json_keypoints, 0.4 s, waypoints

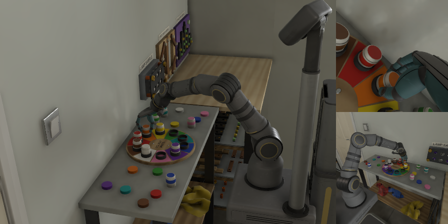R 576 -139 45, 1 -1 -100, 100 -8 1, 28, tips 13 19 104, 18 59 105, 3 60 105. Base. Camera -4 1459 952, 26 -86 -44, -96 -27 -4
{"arm": {"points": [575.2, -137.3, 165.4, 552.2, -137.1, 45.2, 600.4, -140.9, 45.7], "thumb": [13.1, 18.7, 104.4], "index": [18.0, 59.0, 105.3], "middle": [3.5, 60.3, 105.3]}, "base": [0.0, 0.0, 0.000]}

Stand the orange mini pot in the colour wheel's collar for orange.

{"arm": {"points": [575.0, -137.8, 163.9, 550.2, -137.3, 43.7, 601.8, -141.4, 44.1], "thumb": [13.1, 17.6, 104.5], "index": [17.0, 61.6, 105.4], "middle": [3.1, 62.7, 105.6]}, "base": [0.5, -0.8, 0.001]}
